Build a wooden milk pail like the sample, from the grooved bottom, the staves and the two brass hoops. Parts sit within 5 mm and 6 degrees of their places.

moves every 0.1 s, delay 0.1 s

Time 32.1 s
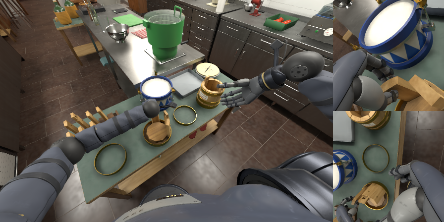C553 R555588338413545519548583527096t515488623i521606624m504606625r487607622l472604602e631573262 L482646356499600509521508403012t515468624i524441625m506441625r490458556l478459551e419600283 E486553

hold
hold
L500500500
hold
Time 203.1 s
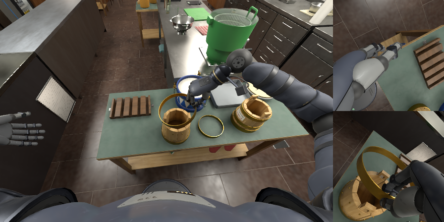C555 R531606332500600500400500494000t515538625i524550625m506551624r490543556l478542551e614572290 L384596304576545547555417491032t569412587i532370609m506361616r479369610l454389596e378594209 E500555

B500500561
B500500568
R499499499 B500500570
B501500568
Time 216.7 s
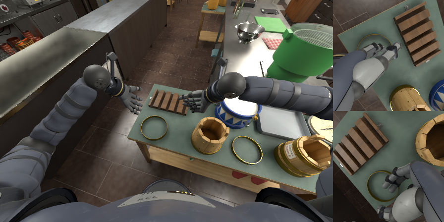C555 R519604336414545525550583523031t515524624i524570626m507570625r490541566l479539560e620560287 L480604339589545510546417469032t569412587i532370609m506361616r479369610l454389596e395599281 E500555

hold
hold
hold
hold
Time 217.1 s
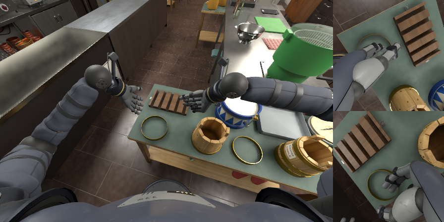C555 R519604336414545525550583524031t515524624i524570626m507570625r490541566l479539560e620560287 L480603339589545511546417469032t569412587i532370609m506361616r479369610l454389596e395599281 E500555

Rt504502500i501506501m500501500
Rt526514498i503523500m500517504r500498509l500500502
Rt547533486i507550489m500545501r498511538l499502519
Rt546553469i509563473m499573482r492556554l489528543
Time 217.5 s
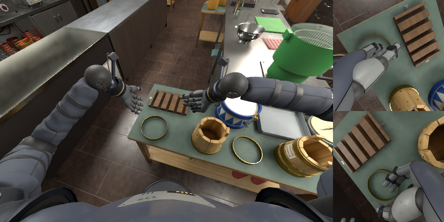C555 R519604336414545525550583524037t531530624i526584627m507580628r490539571l479539561e620560287 L480603339589545511546417469032t569412587i532370609m506361616r479369610l454389596e395599281 E500555

Rt527550466m499563474r488599526l475571532
Rt507534475i503523482r489595489l472582501
Rt501514488i501511488m499516485
Rt499505496m500508491r498518483
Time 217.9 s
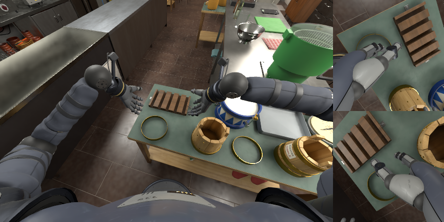C555 R519604336414545525550583524046t569584590i534640600m506651605r478638604l453613594e620560287 L480603339589545511546417469032t569412587i532370609m506361616r479369610l454389596e395599281 E500555

Rt499502498r500506494l499505493
Rt499502499 B500500496
Rl500501499 B500500483
B500500464
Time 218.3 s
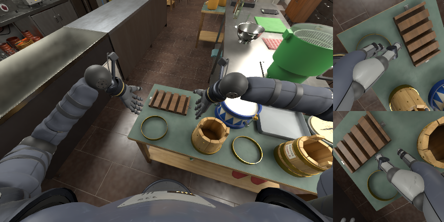C555 R519604336414545525550583524048t569587587i534646593m506655600r477648593l451622584e621560286 L480603339589545511546416469032t569412587i532370609m506361616r479369610l454389596e396599282 E500555

R502500499 B500500448
R504500499 L504499500500501500500 B500500439
B500500436
B500500440
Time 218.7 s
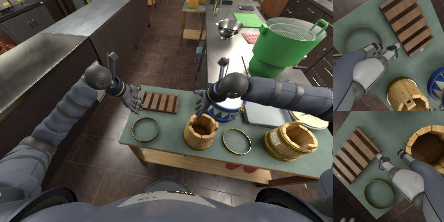C555 R519604336414545525550583524048t569588587i534646593m506655601r477648593l450624582e622560283 L481603339589544510545416469032t569412587i532370609m506361616r479369610l454389596e397599283 E500555

B500500450
B500500465
R498500500 L498500499 B500500483
R497500501 L497500499
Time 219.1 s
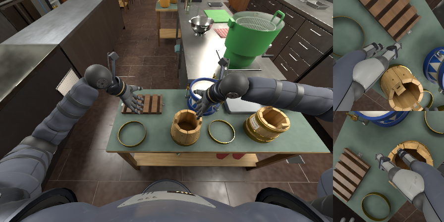C555 R519604336414544525550583524048t569588587i534646593m506655601r477648593l450624582e620560286 L481603339589544510545416469032t569412587i532370609m506361616r479369610l454389596e395599281 E500555

hold
R499500500
L500500500
hold
